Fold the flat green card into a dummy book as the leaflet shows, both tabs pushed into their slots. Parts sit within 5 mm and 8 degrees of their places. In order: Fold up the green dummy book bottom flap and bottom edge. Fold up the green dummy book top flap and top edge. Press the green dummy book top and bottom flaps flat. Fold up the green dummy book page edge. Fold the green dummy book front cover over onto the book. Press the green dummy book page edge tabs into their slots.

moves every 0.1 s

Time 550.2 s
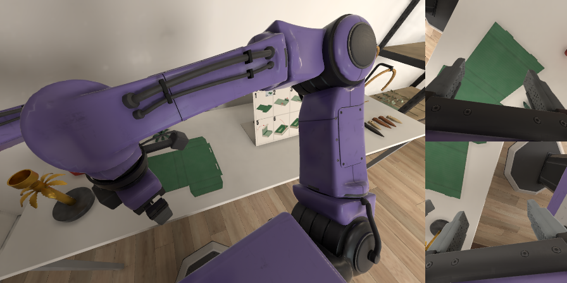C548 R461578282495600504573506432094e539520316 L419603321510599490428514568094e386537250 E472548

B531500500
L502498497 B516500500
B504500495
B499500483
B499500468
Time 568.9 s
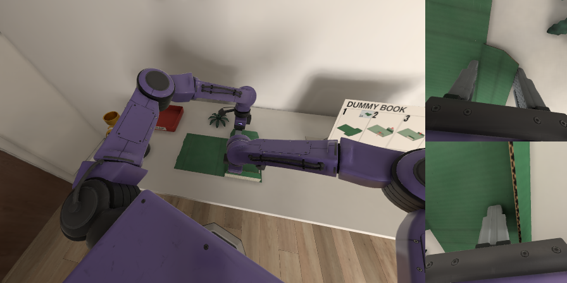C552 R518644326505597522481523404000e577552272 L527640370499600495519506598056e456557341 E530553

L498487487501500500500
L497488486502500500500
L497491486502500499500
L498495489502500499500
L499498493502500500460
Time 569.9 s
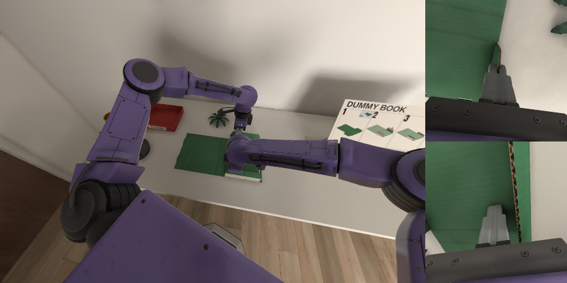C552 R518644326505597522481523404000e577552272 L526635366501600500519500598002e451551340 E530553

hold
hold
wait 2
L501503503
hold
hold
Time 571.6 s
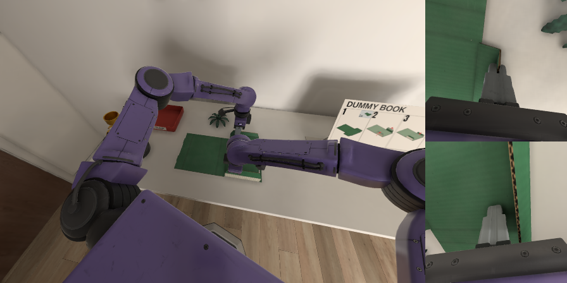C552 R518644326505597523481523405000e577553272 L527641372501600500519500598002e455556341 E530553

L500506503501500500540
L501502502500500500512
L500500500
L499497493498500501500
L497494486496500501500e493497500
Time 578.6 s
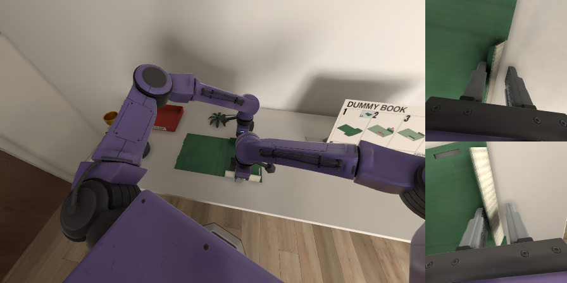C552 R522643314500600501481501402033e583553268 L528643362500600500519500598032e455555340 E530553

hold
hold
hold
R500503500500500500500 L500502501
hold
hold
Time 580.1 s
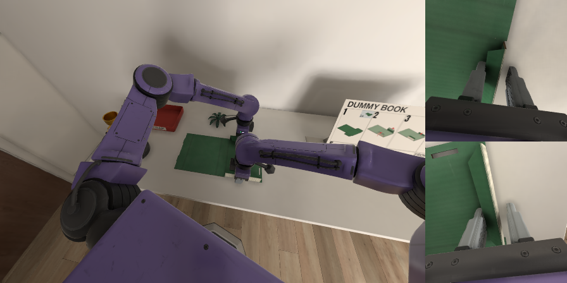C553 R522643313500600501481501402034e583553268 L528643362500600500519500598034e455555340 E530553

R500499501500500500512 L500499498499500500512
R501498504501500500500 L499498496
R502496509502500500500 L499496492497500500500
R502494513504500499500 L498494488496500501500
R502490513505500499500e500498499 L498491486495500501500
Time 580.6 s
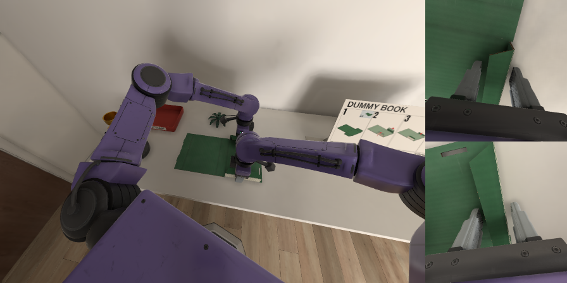C553 R522642316501600503481504402046e583553268 L528642359499600497519504598046e454554340 E530553

R502488511505500499500 L498488488496500501500
R501483506 L499484493
R500479501 L500479499498500500500
R500474499501500501500 L499472501499504500500
R499471498500500503500 L496465502500512499500
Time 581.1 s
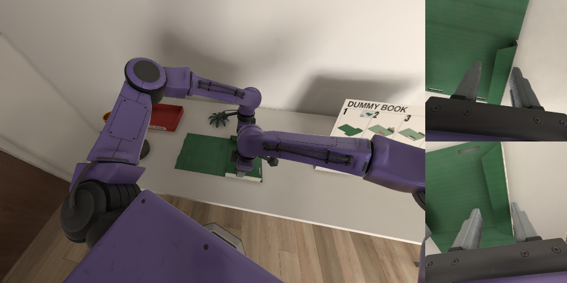C553 R523633318501600507481507402046e584549266 L527633358499600493521507598046e453550339 E530553

R495471501500499506500 L487464502501519498500e478488498
R488473506500499507500e504498497 L472471502501523498500e464494500
R481478512500500507500e497503503 L458481504501524498500e453499500
R474485517500500507500 L450489505501524498500e447503498
R471490520500500507494 L447494506502524498500e445507495
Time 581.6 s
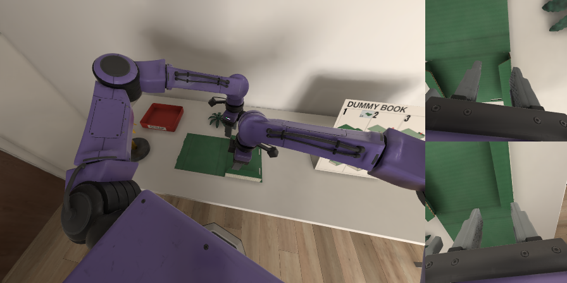C553 R516624322491599507481506402046e584547266 L513623359501600495552504586046e437548338 E530553

R469494520500500507500 L447497505502524499500e446511493
R469496520500500507490 L447499504502524499500
R469498520501500507500 L447500504501524499500
R469499521501499508492 L446501503501524498500
R469500521501499507500 L446501502501524498500
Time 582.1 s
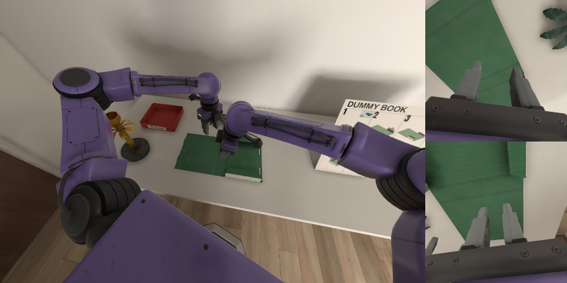C553 R503623331481598507481504402024e576552271 L491623361503600498578499562046e414553334 E530553

R469502521501500508491e480517512 L446502499501524499500
R469503521501500507500e478519512 L447503496502524499500
R470506520501500507494 L448505490501524499500
R471509520501500507500 L451507483501524498500
R473515517501500508493 L457511474501524498500
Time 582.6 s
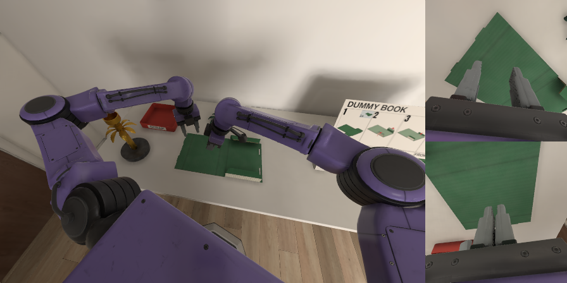C553 R490625340471595508481502402000e566559277 L469624358505600498595495531046e393564322 E530553

R478521514501500508500 L465515466502525499500
R485527510501500508500 L475523465502525499500
R492532506501500507500 L483533470501524499500
R496532503500500507500 L490540479501524499500
R498529501500500507500e507525500 L495539489501524498500
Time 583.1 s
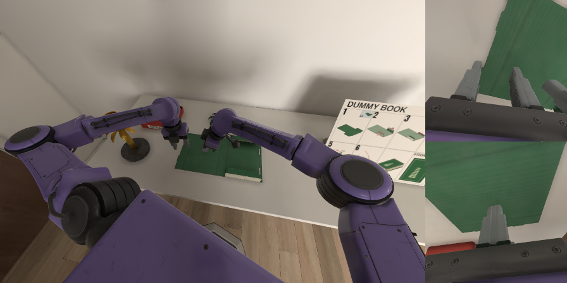C552 R485637344461592508481501402000e562569279 L460636346507600499600493496046e382577309 E530553

R500521500500500506500 L498530495501520498500e498503496
L500517498e499500498
L500506499500505500500
R500501500
hold
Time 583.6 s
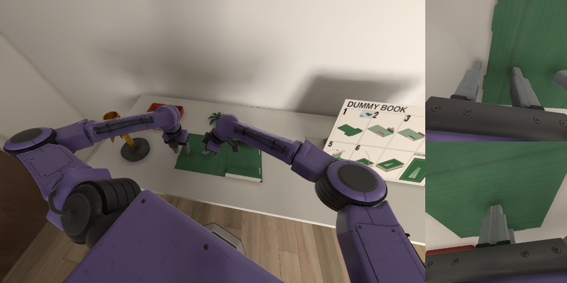C552 R485641343457590508482500402000e564574278 L459642346508600498598492481046e381578308 E530553

hold
R501504500 L502504501
R501508500 L503508501501500499500
R501511501 L504510501
R501511501 L505508500
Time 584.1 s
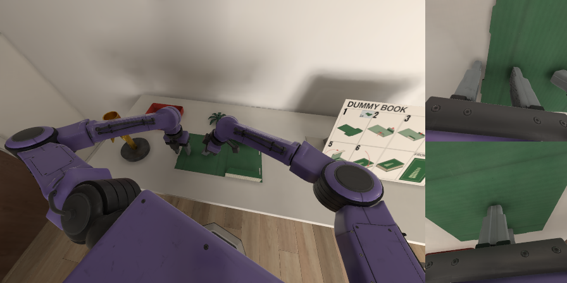C552 R485643344457590508481500402000e563575279 L460644346509600499598491481046e381578308 E530553

R500508500 L507505499500500500500
L508503499
R500508500500500500500 L508502499
L507500499
R501507500 L505498500
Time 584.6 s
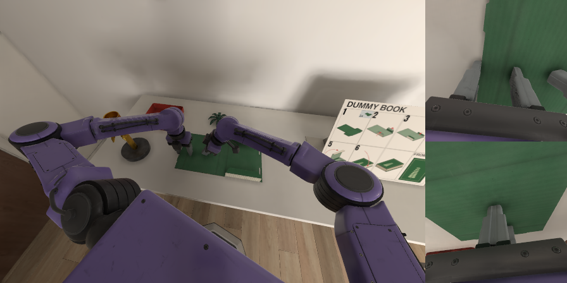C552 R485643344457590509481501402000e564575279 L462645346507600499598493481047e383576312 E530553

L506496500
L506494500
L507492500
L506492499
L506493499
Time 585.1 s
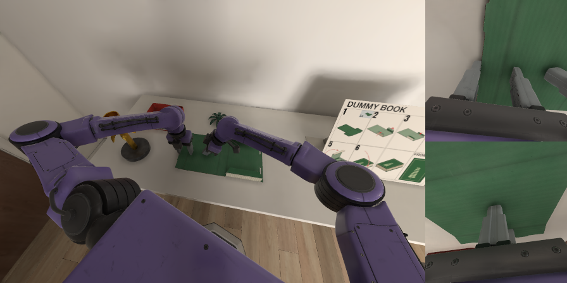C552 R486643344457590509481501402000e564575279 L463642346508600499598492481048e384575312 E530553

R498507500 L506494499
L505495500
L502498500
R497506500 L498502501
R497501500 L495504502
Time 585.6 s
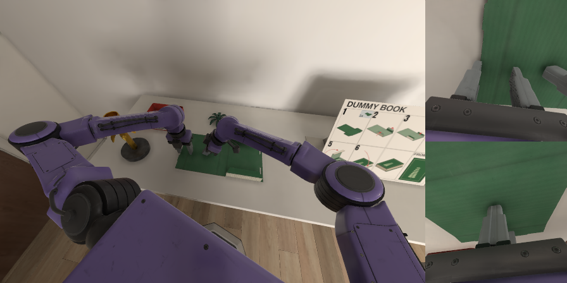C552 R485643344457590509481501402000e564575279 L463642346508600499598492481046e383576312 E530553

R500495499 L492505502
R513494497e515497497 L491505502
R526495495e526498494 L494503501
R527497495 L498501500
hold
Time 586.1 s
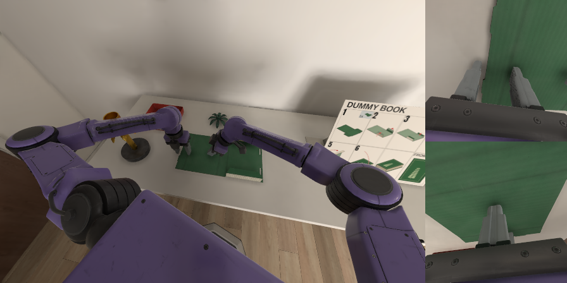C552 R492642342457590509481501402000e570575277 L460644346509600499598491481046e381577309 E530553

hold
hold
hold
hold
hold
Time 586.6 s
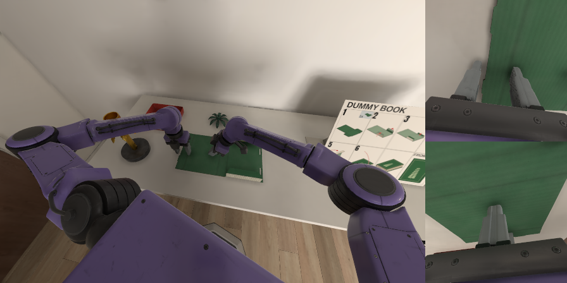C552 R493642342457590509481500402000e571575276 L460644346509600499598491481046e382577309 E530553

hold
R500500500
R501500500
L500500500
hold
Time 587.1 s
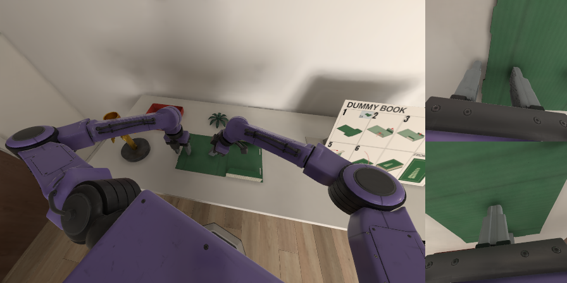C553 R493642342457590509481500402000e571575276 L460644346509600499598491481046e382577309 E530553

hold
hold
R501507499 L502504499
R502512499 L504507499
R502512499 L506506498
L507503498
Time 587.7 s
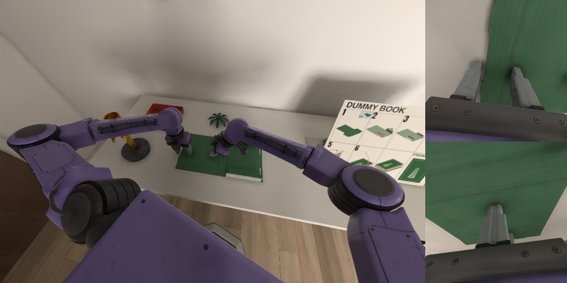C552 R493644343457590509481501402000e572576277 L462645346508600499598492481047e383577311 E530553

L508501498
L508499499
R501508500 L507496500
R502508500 L506493500
L507490500
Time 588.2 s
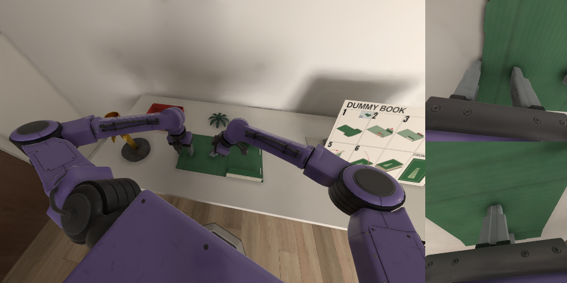C552 R494644343457590509481501402000e572575277 L464644346508600499598492481047e384575312 E530553

R501508500499500500500 L508489500
L509488500
L509488499
L511489499
L511490499
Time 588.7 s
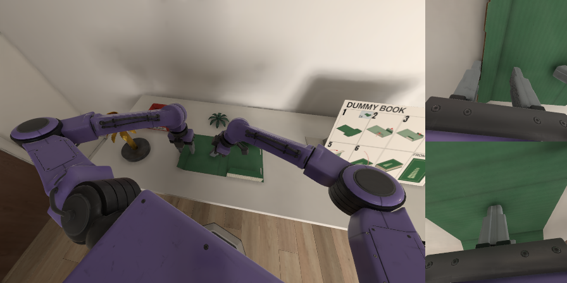C552 R494644343457590509481500402000e572575277 L466640345508600499598492481048e385574314 E530553

L514492498499500498500
L515495498499500497500
L513498498
L509501499
hold
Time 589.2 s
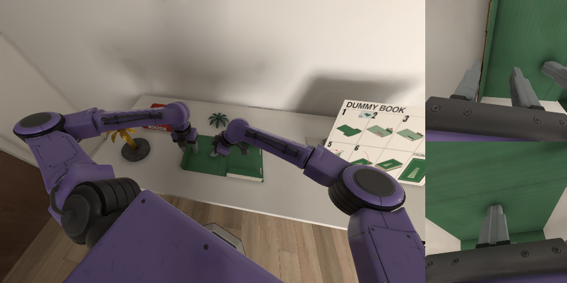C552 R494644343457590509481501402000e572575277 L470638344509600498598491482047e387572316 E530553

hold
hold
L509500500499500496500
L515500499499500493500
L519503498499500492500
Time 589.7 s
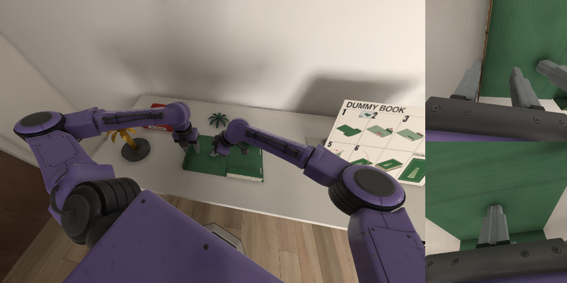C552 R494644343457590509481501402000e572575277 L472637344513599498597486482047e387572317 E530553

L518506498499500493500
L516511498498500494500
L513514499498500495500
L508518499
L504518500
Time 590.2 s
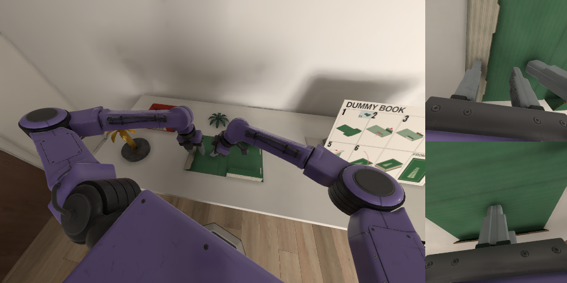C552 R494644343457590509481501402000e572576277 L478641343520598496596480482046e389571319 E530553

L501515501
hold
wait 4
L499505501
L499504501
L496498502500500500500
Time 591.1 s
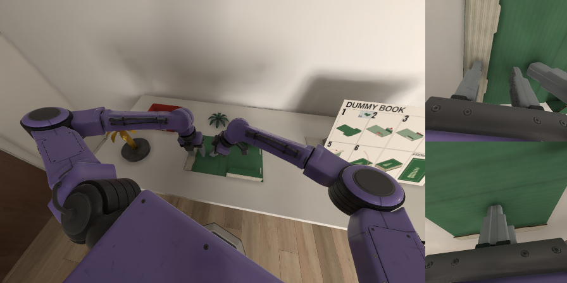C552 R494644343457590509481501402000e572576277 L478643343520598496596480482045e389571320 E530553

L493491502500500501500
L488486503500500503500
R499505500 L484485504501500505508
R498493500 L483491504501500507500
R500478499500500499500 L483497504501500507500
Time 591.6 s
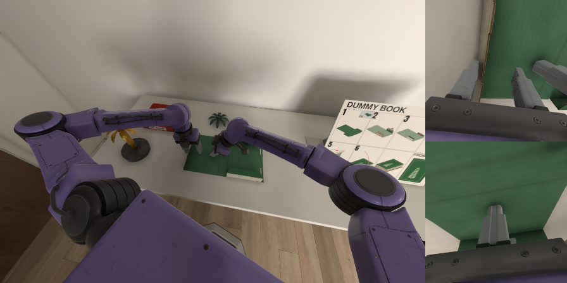C553 R494643342457590508481500402000e572575276 L473638344514599497597485482054e387572316 E530553

R507461497504501495500e509469496 L487500503501500506500
R517452491508502490500e517457491 L492501501
R528460479510503487500e526450483 L496502500
R538474467511503485510e532449476 L499504500500500502500
R543488459512503485508e534453471 L500506500
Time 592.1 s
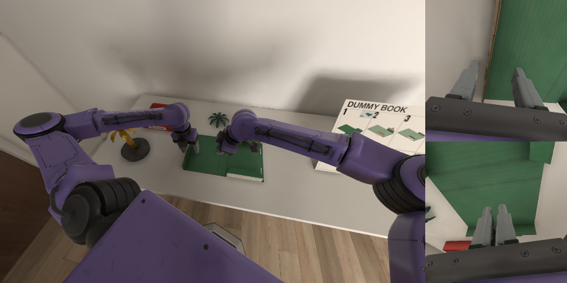C553 R503627335472594521479515403009e580558272 L470639344510600498598490482054e387572316 E530553

R545496454512503485506e531457468 L501507499
R545500453511503485500e525460468 L501507499500500501500
R545503452511503485513e520462468 L501507499
R544507453511504485500e515466470 L501506500501500501500
R541512455512504485511e508472476 L501506500
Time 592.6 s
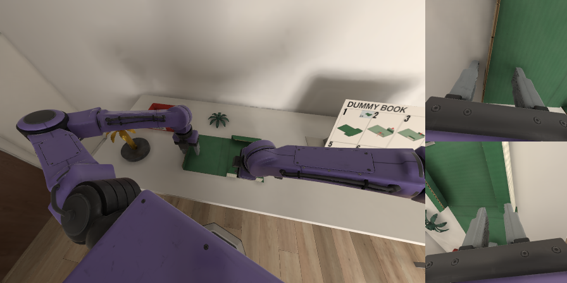C552 R522628315493592538480536409038e590541258 L470642344508600498598492482054e388571317 E530553

R531522464511504484500e495481492 L501505500501500501500
R520528475511503485500e482492508 L501504500500500501500
R509524487507502489500 L500503500
R504514495504501494500
hold
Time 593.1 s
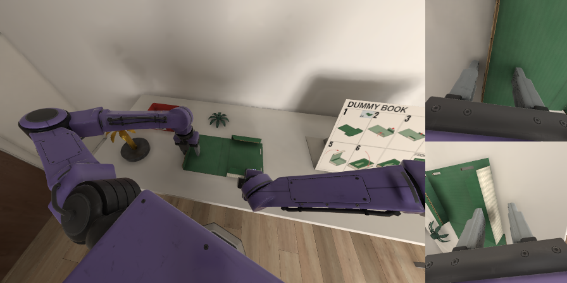C553 R528636307509587549484550415038e586537258 L470643344507600498598493482054e389571318 E530553

R501501499
hold
hold
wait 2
R499500500
hold
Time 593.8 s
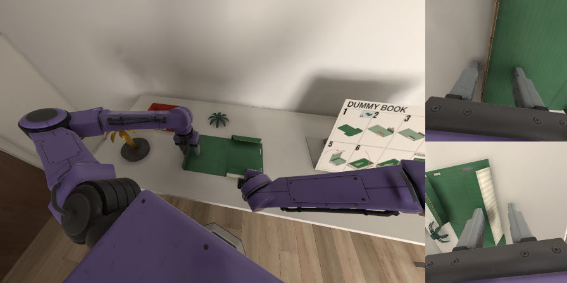C552 R528636307509587549484550415038e586537258 L470643344507600498598493482054e389571318 E530553

hold
hold
hold
R501504500 L501503501
R502509500 L502505501
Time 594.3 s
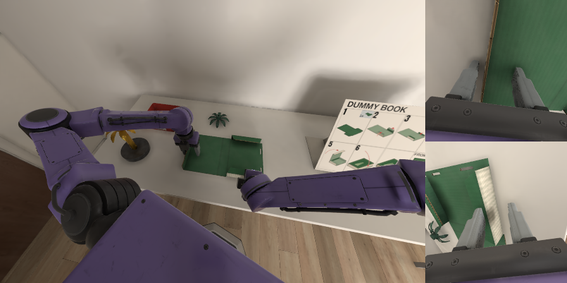C552 R528636307509587549484550415038e586537259 L470643344507600498598493482054e389571318 E530553

R502512500 L503507501
R501512500 L505506500
L506504499
R500505499500500500500 L507502498501500500500
R500505500 L507501499
